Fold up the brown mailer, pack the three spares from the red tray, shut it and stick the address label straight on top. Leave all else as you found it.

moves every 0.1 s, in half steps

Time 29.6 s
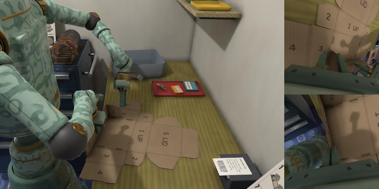C530 R457663451508594533598498482002e458595363 L485658495504586449484450415036e437574565

L609474531477484484521
L615472525478484485500
L611474523478484487512e519524469
L595478520481486489500
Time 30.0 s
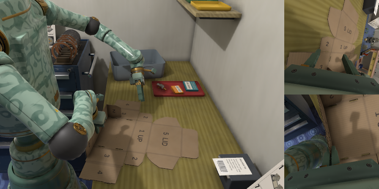C530 R457663451507594533598499482002e458595363 L505653500517576438487439422069e438579561

L574482516485490490500
L541488507492494494500
L513496500
hold
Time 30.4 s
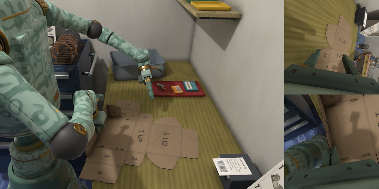C530 R457663451507594533598499482002e458595363 L518650503525569432489433427070e441582557

hold
R498502499506500501500 L499512497507502499500
R497496496513500502500 L498522495513502497500
R496490494518500500500 L497532487517502497500
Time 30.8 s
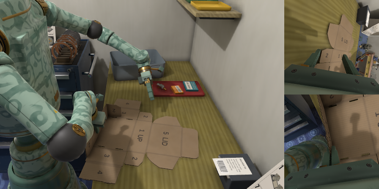C530 R457662451508593536598499482002e457595361 L518652503525572435487436424070e441582557

R496484494519500498500 L498536481520502496500
R498484495519500498500 L495532473517500497500
R497488496518500500500 L493524463510500498500
R499494497 L492518458
